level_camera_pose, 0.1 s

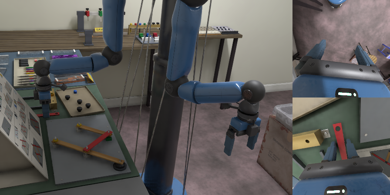R -407 791 1338, 0 100 0, 32 0 -95, 34. L 381 666 970, 0 100 0, 90 0 44, 94. Base. Camera 1604, 3 45 89, 100 -7 0
R398698585500600500532500405034 L595667493500600500590500544094 B500500500

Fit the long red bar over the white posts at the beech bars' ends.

R398698584500600500532500405034 L595667492
